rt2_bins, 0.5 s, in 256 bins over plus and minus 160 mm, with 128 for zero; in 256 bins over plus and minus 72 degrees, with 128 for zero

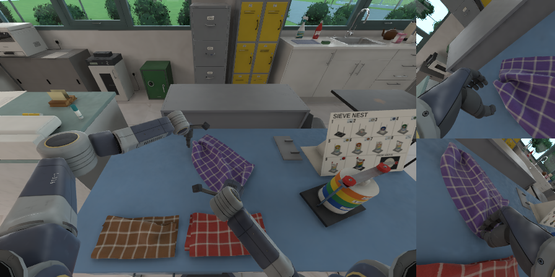R 397 -76 825, 0 0 -100, 93 -37 0, 0, tips 16 45 122, 22 59 126, 4 58 126, -13 51 122, -28 52 109. L 662 95 896, 2 0 -100, -100 1 -2, 54, tips 15 -12 124, 21 -81 125, 4 -82 125, -13 -82 122, -27 -84 109. Base. Head 0 44. Camera 116 0 1440, 72 0 -70, 0 -100 0

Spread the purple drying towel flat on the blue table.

0 128 128 128 128 128 128 255 128 128 128 128 128 128 128 128 128 128 128 128 128 128 128 144 121 122 128 127 129 108 128 129 128 128 128 128 128 128 128 128 128 128 128 128 128 128 128 128 128 128
